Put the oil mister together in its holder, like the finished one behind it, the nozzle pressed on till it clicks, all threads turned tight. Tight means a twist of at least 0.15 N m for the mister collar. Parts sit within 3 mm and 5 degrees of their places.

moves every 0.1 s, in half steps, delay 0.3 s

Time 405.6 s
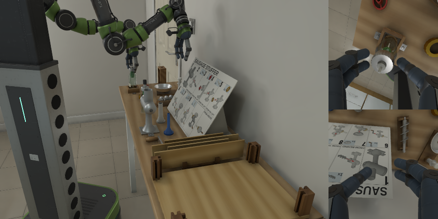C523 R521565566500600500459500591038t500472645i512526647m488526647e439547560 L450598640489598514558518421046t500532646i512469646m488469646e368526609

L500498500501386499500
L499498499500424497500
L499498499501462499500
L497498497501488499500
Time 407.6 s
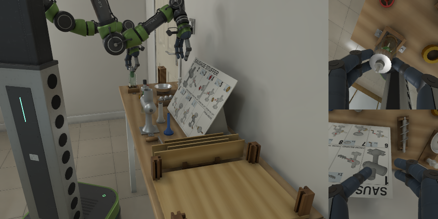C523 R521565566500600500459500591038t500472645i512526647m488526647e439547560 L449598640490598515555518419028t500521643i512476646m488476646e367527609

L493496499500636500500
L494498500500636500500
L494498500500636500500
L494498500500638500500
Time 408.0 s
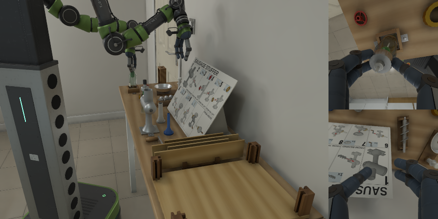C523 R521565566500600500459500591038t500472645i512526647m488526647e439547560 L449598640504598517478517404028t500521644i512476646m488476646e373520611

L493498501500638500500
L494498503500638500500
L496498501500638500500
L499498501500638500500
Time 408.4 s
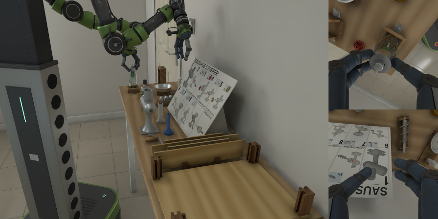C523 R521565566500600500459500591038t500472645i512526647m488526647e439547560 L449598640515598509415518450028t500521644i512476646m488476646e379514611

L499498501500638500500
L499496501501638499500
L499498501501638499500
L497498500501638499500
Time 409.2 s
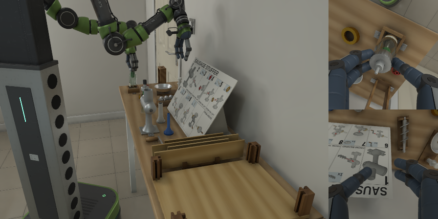C523 R521565566500600500459500591038t500472645i512526647m488526647e439547560 L449599641507598483457518588028t500521644i512476646m488476646e373523605

L499496499501556499500
L499498499500548500500
L499498499500546500500t500469485i500530487m500530487
L499498499500546500500
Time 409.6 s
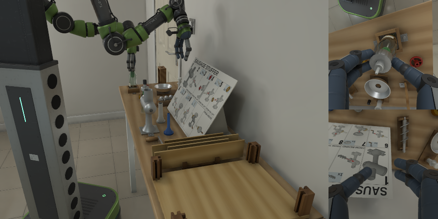C523 R521565566500600500459500591038t500472645i512526647m488526647e439547560 L449598641497598482516518597028t500521644i512476646m488476646e368528603

L499498499501546499500
L497498497501546499500
L499498496500546497500
L499498496499546499500
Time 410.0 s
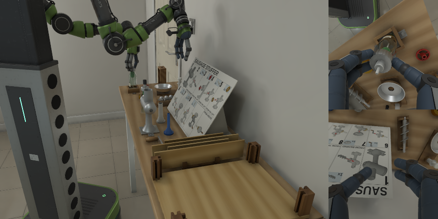C523 R521565566500600500459500591038t500472645i512526647m488526647e439547560 L450599641492598484542518589028t500522644i512476646m488476646e366529603

L500496497500548500500
L500496497500546500500
L499496499500538500500
L496498499500490500500
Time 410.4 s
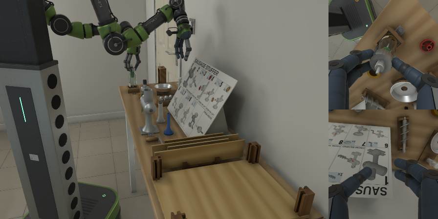C523 R521565566500600500459500591038t500472645i512526647m488526647e439547560 L450599641488598487564518574028t500522644i512476646m488476646e364531603

L496498499
hold
hold
hold
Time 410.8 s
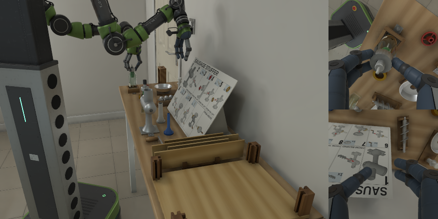C523 R521565566500600500459500591038t500472645i512526647m488526647e439547560 L450599640487598488572518567028t500522644i512476646m488477646e364531603

R494510520500498500500 L499494499t500478492i500520493m500520493
R491524545499494499500 L499490499t500495499i500505499m500505499
R485546582497490497500 L499476499t500501500i500499500m500499500
R483564609496486496500 L496460499t500502499i500497500m500497500
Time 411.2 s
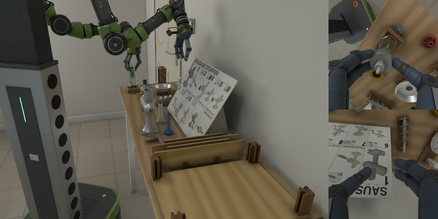C523 R521565566500600500459500591038t500472645i512526647m488526647e439547560 L450599640487598488569518570028t500522644i512476646m488476646e364531603

R486580626494480494500 L494442500t500502499i500496500m500496500
R495592626494476494500 L489430503500498500500t500504500i500495500m500495500
R513604613497474497500 L467434515500494500500t500508501i500494500m500494500
R533616599501472501500 L439446532500490500500m500495500
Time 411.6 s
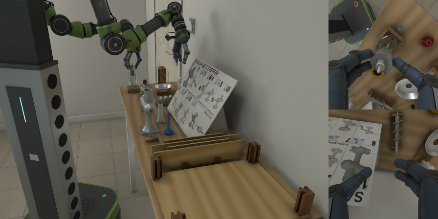C523 R519574581501600498454502589038t500472645i512526647m488527647e437548562 L450595640487598488569518570034t500525644i512474646m488474646e364531603

R552622584506474503500 L401466544500484500500t500505501
R563624573507476504500 L369484547500478500500i500498500
R562624563507478504500 L347504541500474500500t500502500
R555620550506482503500 L340516534500472500500t500501500
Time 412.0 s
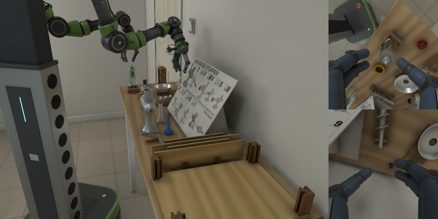C523 R522592600502600496441505580038t500472645i512527647m488527647e438547567 L444584644488599488566517573046t500532645i512469646m488468646e361533603

R535608530506488500500 L343522528499472501500
R518588513504492499500 L351522525499476501500
R504556501 L375520519500482503500
L404516513500488503500
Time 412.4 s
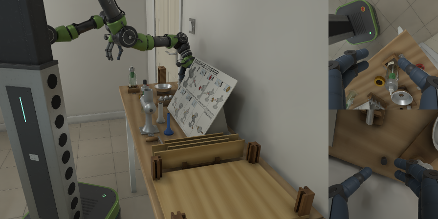C523 R532614612499600499431501572038t500472645i512527647m488527647e449542575 L419585651491599486554517582049t500534645i512467646m488468646e343542601

L443508508
hold
L493500501
hold
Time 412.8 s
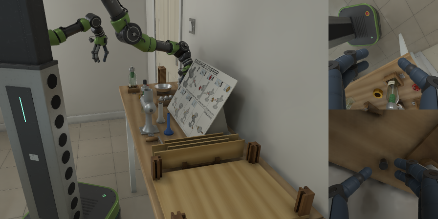C523 R534624613500600500429500571038t500472645i512527647m488527647e454539578 L398588655492598485545517588049t500534645i512467646m488468646e329547596

R499498499
R499500499t500504500i500495500m500495500
R499506499
R500514497t500504500i500494500m500494500
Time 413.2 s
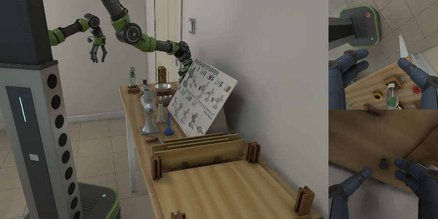C523 R534624613500600500429500571038t500472645i512527647m488527647e454539578 L397588655491598484545518588049t500534645i512467646m488468646e327548595

R500520497t500504500i500494500m500494500
R500524497t500504500i500494500m500494500
R499522499t500504500i500494500m500494500
R499518499t500504500i500494500m500494500
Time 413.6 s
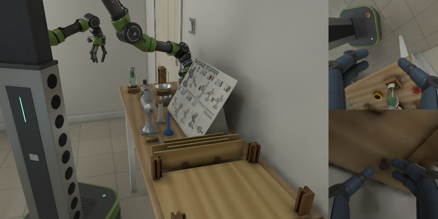C523 R534626613500600500429500571028t500476645i512521647m488521647e455538579 L397588655491598484545518588049t500534645i512467646m488468646e327548595

R499510499t500504501i500494500m500494500
Rt500504501i500494500m500494500
Rt500505500i500494500m500494500
Rt500506500i500494500m500494500
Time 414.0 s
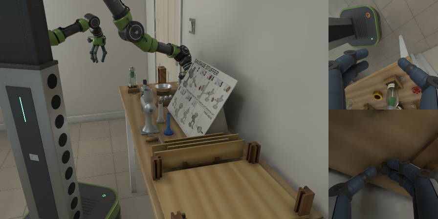C523 R535630613500600500429500571017t500481645i512515647m488515647e457537580 L397588655491598484545518588049t500534645i512467646m488468646e327548595

Rt500502499i500498499m500498499
Rt500510495i500493496m500493496
Rt500518491i500487493m500487493
Rt500523488i500483491m500482491
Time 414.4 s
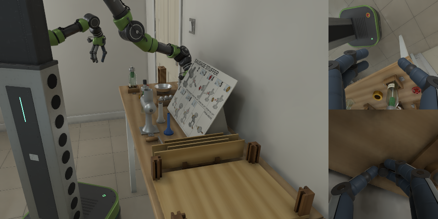C523 R535630612500600500429500571009t500484647i512510648m488510648e458536581 L397588655491598484545518588049t500534645i512467646m488468646e327548595

Rt500521490i500483492
hold
hold
R496496499
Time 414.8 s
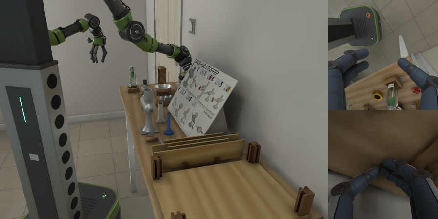C523 R535630612500600500429500571006t500486644i512509646m488509646e458536581 L397588655491598484545518588049t500534645i512467646m488468646e327548595

hold
hold
hold
R496468499t500525486i500478488m500477488
R494438500t500527485i500477487m500476487
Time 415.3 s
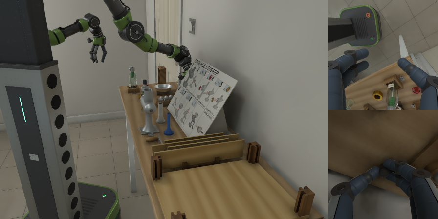C523 R534630612500600500429500571006t500487644i512509646m488509646e457537580 L397588655491598484545518588049t500534645i512467646m488468646e327548595

R486404500500496500500i500476487
R470388501500492500500
R438384505500488503500
R404390510500482503500
R374408520501478504500
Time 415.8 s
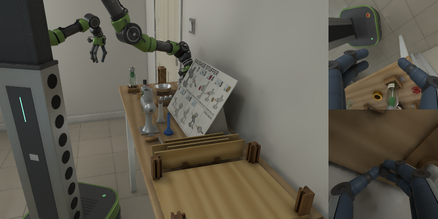C523 R534622613500600500429500570005t500487644i512509646m488509646e453539578 L397588655491598484545518588049t500534645i512467646m488468646e327548595

R358424530501472504500
R353438541503468506500
R351446551503464506500
R350452555503460506500
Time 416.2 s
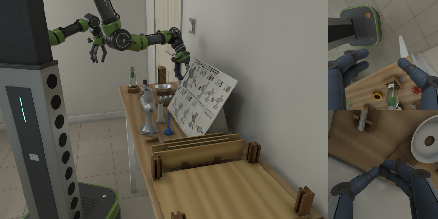C523 R521603615499600501423499563005t500487644i512509646m488509646e440546571 L397588655491598484545518588049t500534645i512467646m488468646e327548595

R350454558503456506500
R347456555503454506500
R345458554501456507500
R345464554500460506500
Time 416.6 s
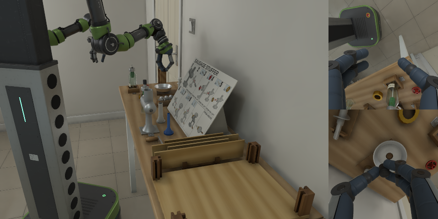C523 R495593623497600502412497547005t500487644i512509646m488509646e427549564 L397588655491598484545518588049t500534645i512467646m488468646e328548595

R351470557500466506500
R372480550501474504500
R399486540501482504500
R438494525
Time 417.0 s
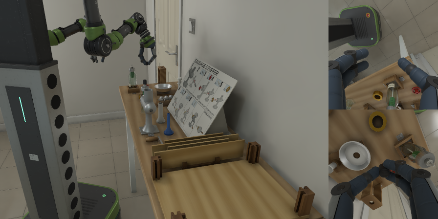C523 R470586632494600501403494522005t500487644i512509646m488509646e420550559 L397588655491598484545518588049t500534645i512467646m488468646e328548595

hold
Rt500526486m500475486
hold
R499498499
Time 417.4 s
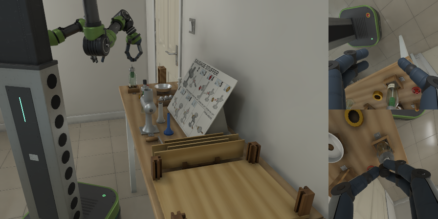C523 R451583640493600501401493510005t500487644i512509646m488509646e419550560 L397588655491598484545518588049t500534645i512467646m488468646e328548595

hold
hold
R497512497501500504500
R496524496503500506500
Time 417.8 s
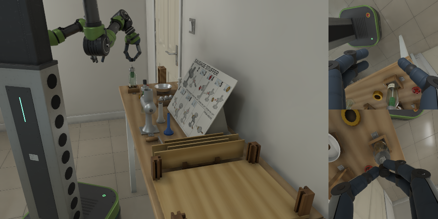C523 R450583640492600501401492510005t500487644i512509646m488509646e419550560 L397588655491598484545518588049t500534645i512467646m488468646e327548595

R497528494
R499520496
R500514497
R499514499
R499516499
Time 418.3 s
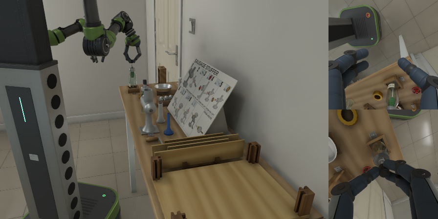C523 R450586640489599502401489510005t500487644i512509646m488509646e419550559 L397588655491598484545518588049t500534645i512467646m488468646e327548595

R497520497499500501500
R500524497
R499526499
R499524499
